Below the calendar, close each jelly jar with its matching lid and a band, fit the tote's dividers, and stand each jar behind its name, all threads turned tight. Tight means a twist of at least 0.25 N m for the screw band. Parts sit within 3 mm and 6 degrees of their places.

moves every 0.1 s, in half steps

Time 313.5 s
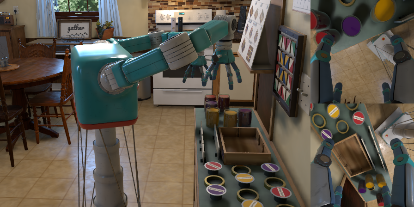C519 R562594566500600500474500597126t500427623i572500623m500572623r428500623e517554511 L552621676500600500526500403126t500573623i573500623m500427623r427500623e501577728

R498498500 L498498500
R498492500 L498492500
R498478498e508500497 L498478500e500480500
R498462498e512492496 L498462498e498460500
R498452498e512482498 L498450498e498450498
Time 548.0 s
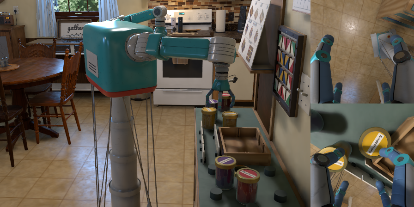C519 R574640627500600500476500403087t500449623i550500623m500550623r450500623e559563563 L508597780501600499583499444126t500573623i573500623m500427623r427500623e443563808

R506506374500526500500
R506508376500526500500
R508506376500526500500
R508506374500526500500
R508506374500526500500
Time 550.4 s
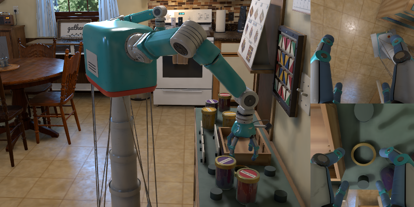C519 R577654536500600500423500437087t500449623i550500623m500550623r450500623e526548535 L508597780501600500583499444126t500573623i573500623m500427623r427500623e443563808

R498498500
hold
R498498500500502500500t500504500i497500500m500497500r504500500
R500508496500508500500i495500500m500495500r506500500
R500518494500514500500i497500500m500497500r503500500
R498530494500514500500t500503500i495500500m500495500r505500500
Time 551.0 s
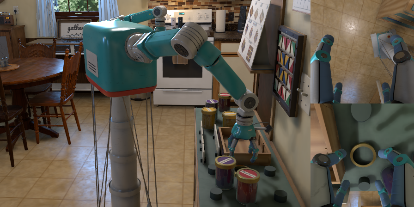C519 R577656536500600500419500441081t500453623i547500623m500547623r454500623e527550535 L508597780501600500583499444126t500573623i573500623m500427623r427500623e443563808

R498542496t500508499i489500499m500489499r511500499
R498548500t500500499i498500500m500498500r502500500
R500546500t500498500i503500500m500503500r497500500e524526510
R500538498e520526508
R502528500e514522506
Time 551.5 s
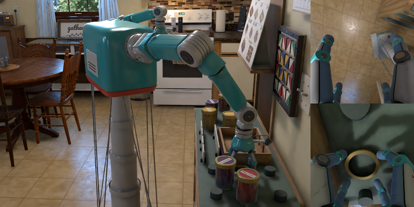C519 R577668535500600500418500443078t500454623i545500623m500545623r455500623e533557536 L508597780501600500583499444126t500573623i573500623m500427623r427500623e443563808

R496520498
R498510500
R498504498
R500500500
hold
Rt500504500i496500500m500496500r504500500
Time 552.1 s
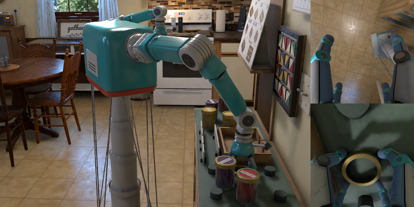C519 R577672535500600500418500443080t500453623i547500623m500547623r454500623e534560537 L508597780501600500583499444126t500573623i573500623m500427623r427500623e443563808

Rt500505500i495500500m500495500r505500500
Rt500505500r505500500
Rt500505500i495500500m500495500r505500500
Rt500505500i495500500m500495500r505500500
Rt500502500i495500500m500495500r505500500
Rt500502500i496500500r504500500
Rt500507498i490500498m500489498r510500498
Rt500512497i483500496m500483496r517500496
Rt500513497i482500496m500482496r518500496
